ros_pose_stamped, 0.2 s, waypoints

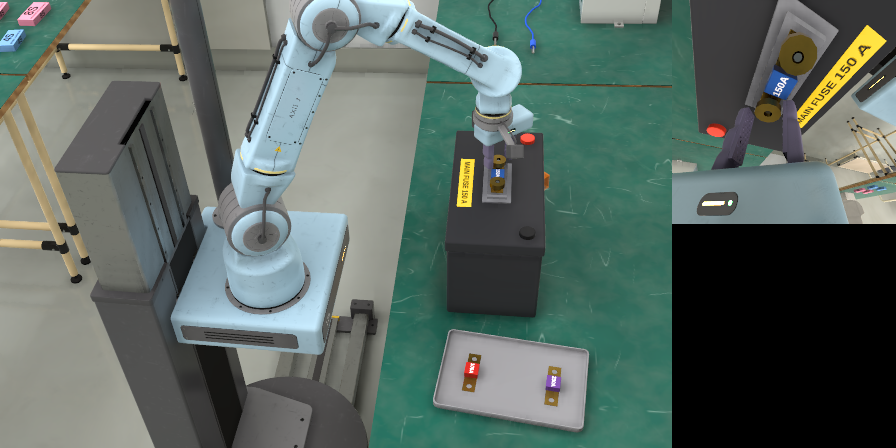R 475 174 229, 0 0 -100, -77 -63 0, 36. Base. Camera 491 -1080 1222, -19 72 -67, 98 17 -9
pose: {position: {x: 0.4746, y: 0.1737, z: 0.2289}, orientation: {x: 0.904, y: -0.428, z: 0.002, w: 0.001}}
gripper: {position: 0.0358}
base: {forward: 0.0000, left: 0.0000, turn_left: 0.000}

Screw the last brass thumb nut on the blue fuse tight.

pose: {position: {x: 0.4808, y: 0.1704, z: 0.2289}, orientation: {x: 0.971, y: -0.239, z: 0.002, w: 0.000}}
base: {forward: 0.0000, left: 0.0001, turn_left: 0.000}
